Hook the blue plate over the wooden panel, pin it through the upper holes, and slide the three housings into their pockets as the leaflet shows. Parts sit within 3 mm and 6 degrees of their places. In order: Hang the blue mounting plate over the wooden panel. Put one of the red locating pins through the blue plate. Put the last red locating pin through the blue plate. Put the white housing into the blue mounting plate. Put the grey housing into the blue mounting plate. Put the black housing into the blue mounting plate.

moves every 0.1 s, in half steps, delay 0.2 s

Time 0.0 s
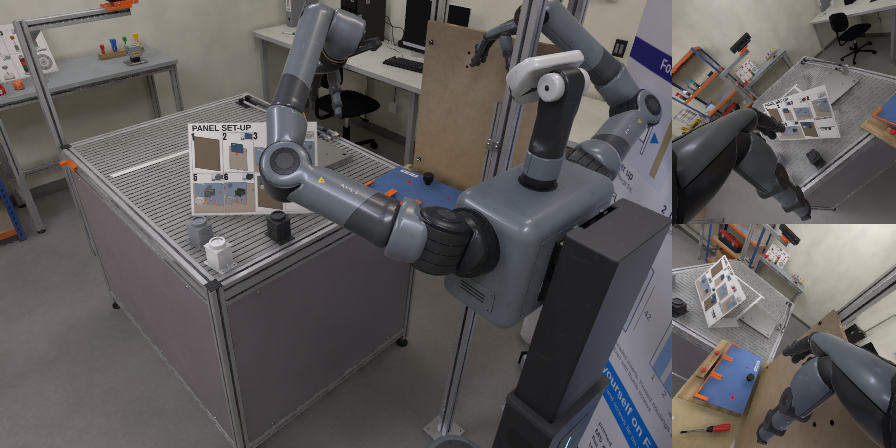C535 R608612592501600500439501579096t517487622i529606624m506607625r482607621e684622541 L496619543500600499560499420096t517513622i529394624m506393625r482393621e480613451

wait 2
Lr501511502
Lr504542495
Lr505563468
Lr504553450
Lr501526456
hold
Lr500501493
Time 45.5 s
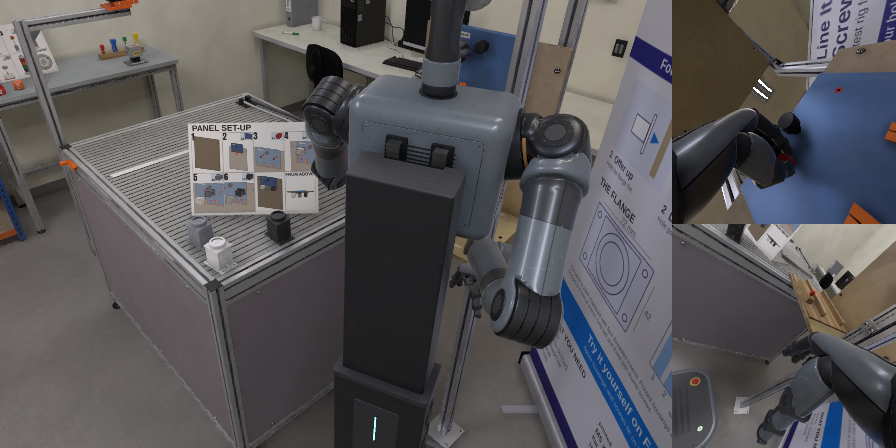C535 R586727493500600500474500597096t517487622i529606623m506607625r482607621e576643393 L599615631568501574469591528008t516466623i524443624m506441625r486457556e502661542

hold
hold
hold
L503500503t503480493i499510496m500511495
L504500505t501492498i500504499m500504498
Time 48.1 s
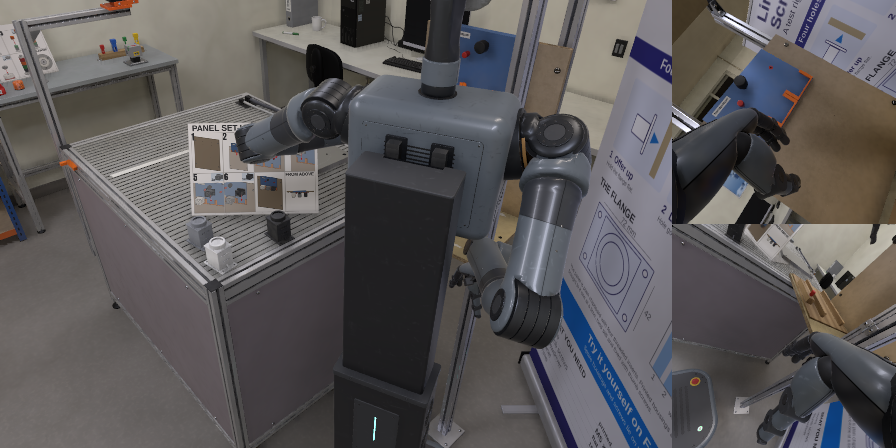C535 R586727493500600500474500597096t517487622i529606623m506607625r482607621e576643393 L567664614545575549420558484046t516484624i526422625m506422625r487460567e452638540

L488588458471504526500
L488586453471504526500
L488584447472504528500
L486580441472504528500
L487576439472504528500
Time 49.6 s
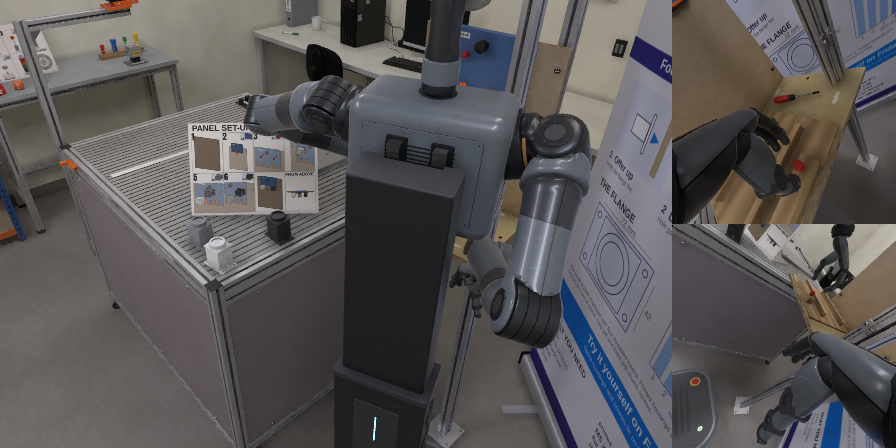C535 R586727493500600500474500597096t517487622i529606623m506607625r482607621e576643393 L559712585499600500403499477046t516484624i526422625m506422625r487460567e458629552

L499514498t500495500i500505500m500505500
L498528494499500498500
L498536494t500495500i500505500m500505500
L499534498t500496500i500505500m500505500
L499530498t500496500
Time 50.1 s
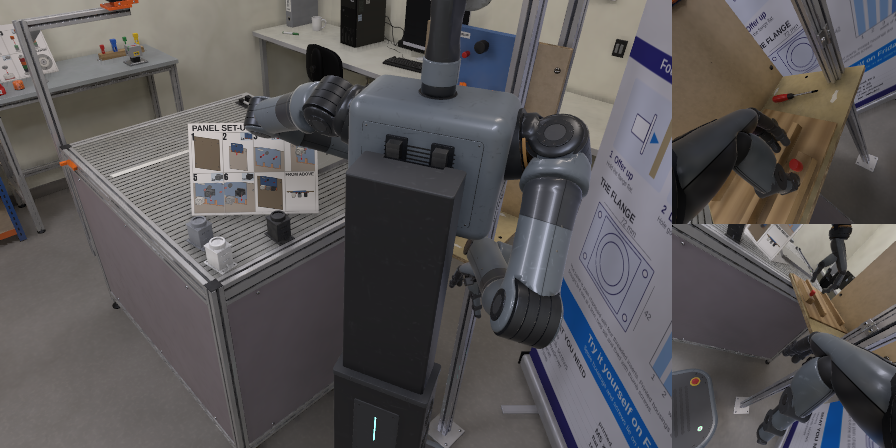C535 R586727493500600500474500597096t517487622i529606623m506607625r482607621e576644393 L559715584500600500403500477038t516481624i526426625m506426625r487460567e458632551

L500526500t501493499i500504499m500504499r500500499
Lt500499500i500501500m500501500r500501500
L500504500t501495499i500503500m500503499r500500499
Lt500502500i500499500m500500501r500500501
Li500499500
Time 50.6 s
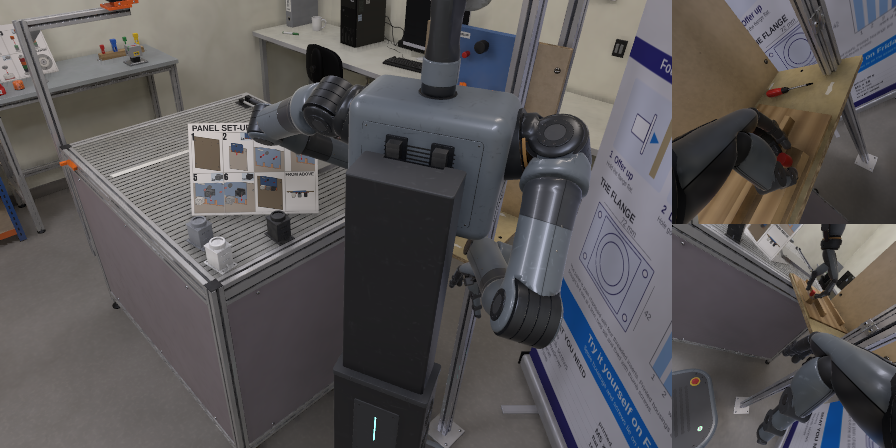C535 R586727493500600500474500597096t517487622i529606623m506607625r482607621e576643393 L559722584500600499403500477026t517474623i525432625m506431624r487460566e460635550

Lt500500501i500502500m500502500
Lt500497501m500506500
Lt500496500i500504500
Lt500495500i500504500m500505500
Lt500495500i500504500m500506500
Li500504500m500506500
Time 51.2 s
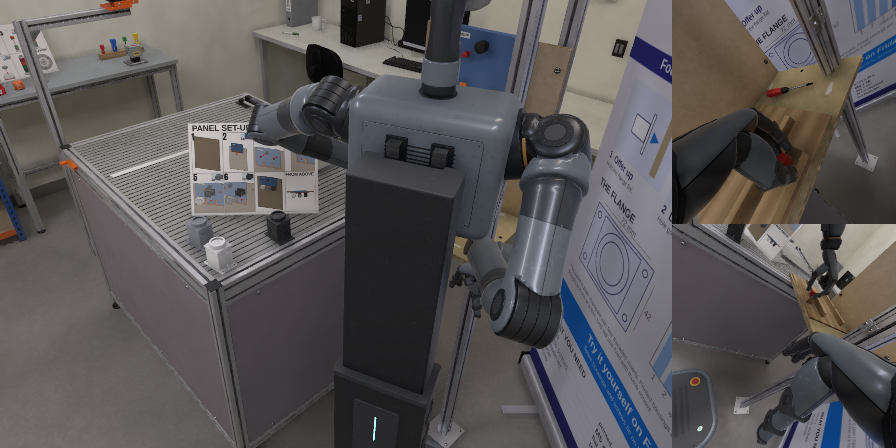C535 R586727493500600500474500597096t517487622i529606623m506607625r482607621e576643393 L559722584500600500403500477020t517472624i525435624m506437625r487460567e460635550

Lt500495500i500504500m500500499
Lt500499500i500504500m500499499
Li500505500
L500500500t500501500i500505500
Li500505500
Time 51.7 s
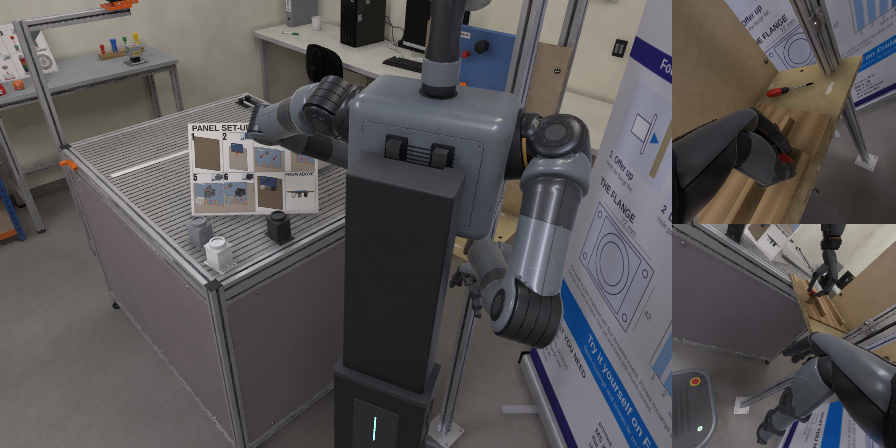C535 R586727493500600500474500597096t517487622i529606623m506607625r482607621e576644393 L559722584500600500403500477012t517468624i525441625m506438625r487460567e460635550

Lt500494498i500502499m500502499r500500499
Lt501485496i500504498m500506498r500500497
Lm500505498
L500496500t502486496i500506498m500507498r500500497
L500482500t502485495i499508497m500509496r500500497
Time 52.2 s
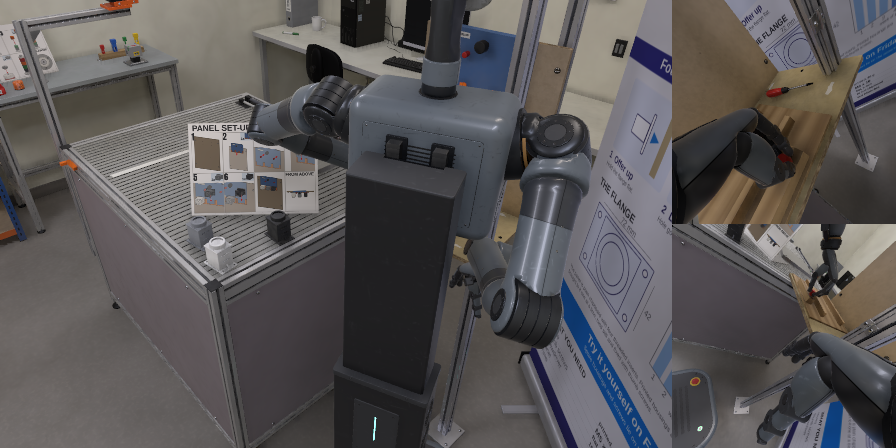C535 R586727493500600500474500597096t517487622i529606623m506607625r482607621e576644393 L559722584500600500403500477008t517465623i524443624m506438624r487460565e460635550

L503464501502500499500t502484495r500500497
L508450503506502498500t502484494i499508497m500510496r500500497
L516444507511506496500r500500497
L533440519520510490500m500510496
L552438529527512487500r500499497
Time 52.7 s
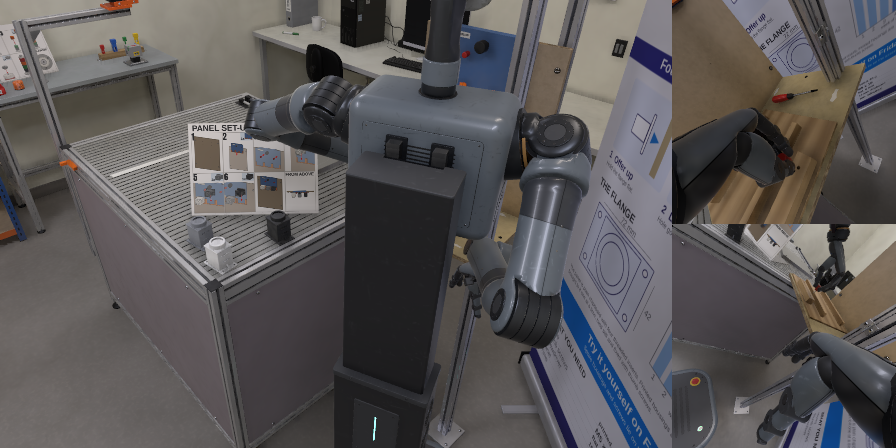C535 R586727493500600500474500597096t517487622i529606623m506607625r482607621e576644393 L560712585502600504402503479007t517464623i524444624m506438625r487460560e457631551

L563436529531512486500
L565434529532512483500
L563432525532514483500t502483494i499508497m500511495r500499499
L562428521534514483500t502481493i499510496m500512494
L560424517534512483500t502483494i499509497m500512495r500499499
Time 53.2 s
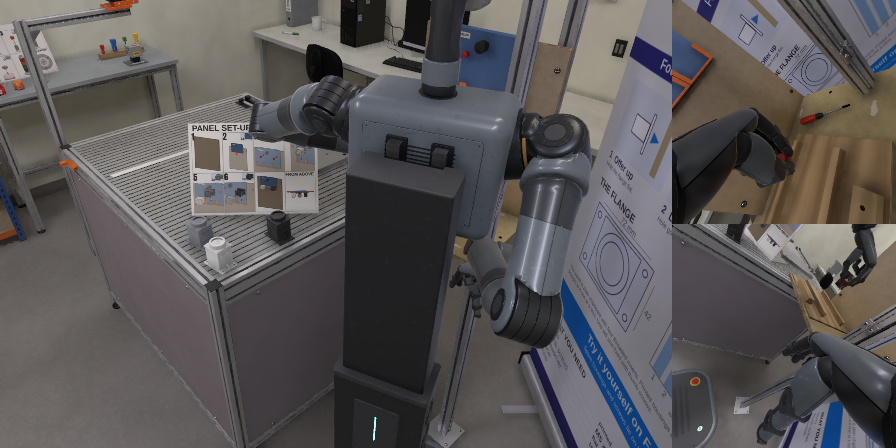C535 R586727493500600500474500597096t517487622i529606623m506607625r482607621e576644393 L576694594517594530402520493007t517464623i524444624m506438625r487458557e461634552

L556424513532512483500i499508497m500511495
L555420509531512481500t501484495
L553418505531512481500i499507497
L548418503531512481500t502483494
L548414501533512481500t502484494
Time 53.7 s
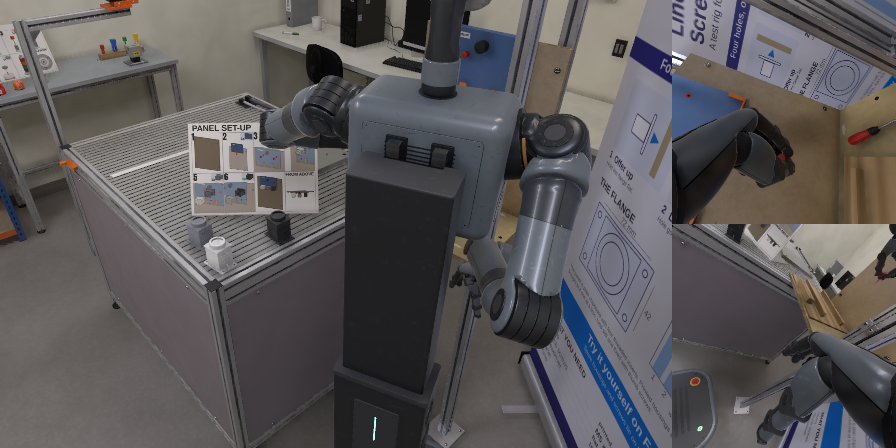C535 R586727493500600500474500597096t517487622i529606623m506607625r482607621e576644393 L592672598536577553407535512007t517465623i524445624m506438624r486458556e467639552

L544414498531510481500t502481493i499508497m500512495
L543414494531510481500t502483494i499507497m500511495
L540412493533510479500t502484494
L539414491533510479500t502483494
L539414491531510481500t502480493i499508497m500512495
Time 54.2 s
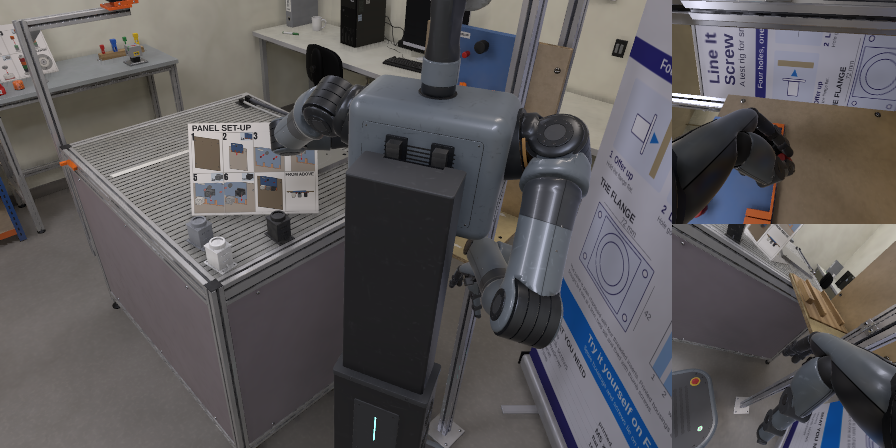C535 R586727493500600500474500597096t517487622i529606623m506607625r482607621e576643393 L604648597553550568416544533006t517464623i524445624m506438624r486458556e474645552

L538412492531510481500t502482494
L538414492533508479500t502484494i500506498m500511495
L540416493533508479500t502482493i499508497m500512494
L541428501530506482500t502483494m500512495
L542442509526506484500t502485495i499507498m500511495
